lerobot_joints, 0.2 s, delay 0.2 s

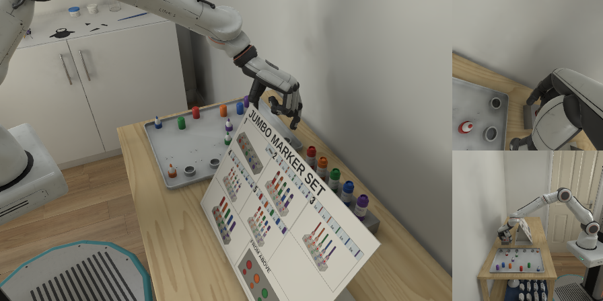R joints 17 38 84 -58 43 43, 719 -303 114, -17 -19 -97, 74 -68 0, 52, tips 22 15 177, 21 115 178, 9 62 105, -14 57 94, -31 55 85. Torso joints 496. Base. Camera 130 -900 715, 44 63 -64, 79 -61 -6
{"j1.pos": 16.9, "j2.pos": 38.2, "j3.pos": 84.1, "j4.pos": -58.4, "j5.pos": 43.2, "j6.pos": 43.0, "grip.pos": 38, "thumb_x.pos": 21.5, "thumb_y.pos": 14.9, "thumb_z.pos": 176.8, "index_x.pos": 21.4, "index_y.pos": 115.4, "index_z.pos": 178.3, "middle_x.pos": 8.8, "middle_y.pos": 61.6, "middle_z.pos": 105.4, "ring_x.pos": -14.0, "ring_y.pos": 56.9, "ring_z.pos": 93.7, "little_x.pos": -30.6, "little_y.pos": 55.4, "little_z.pos": 84.5, "t1.pos": 496.0, "forward.pos": 0.0, "left.pos": 0.0, "turn_left.pos": 0.0}

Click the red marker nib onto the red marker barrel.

{"j1.pos": 16.1, "j2.pos": 37.1, "j3.pos": 87.9, "j4.pos": -55.8, "j5.pos": 38.0, "j6.pos": 49.3, "grip.pos": 22, "thumb_x.pos": 21.5, "thumb_y.pos": 30.6, "thumb_z.pos": 176.8, "index_x.pos": 21.4, "index_y.pos": 98.1, "index_z.pos": 178.4, "middle_x.pos": 8.6, "middle_y.pos": 61.9, "middle_z.pos": 104.8, "ring_x.pos": -14.1, "ring_y.pos": 56.9, "ring_z.pos": 93.8, "little_x.pos": -30.0, "little_y.pos": 55.1, "little_z.pos": 84.2, "t1.pos": 496.0, "forward.pos": 0.0, "left.pos": -0.1, "turn_left.pos": 0.0}
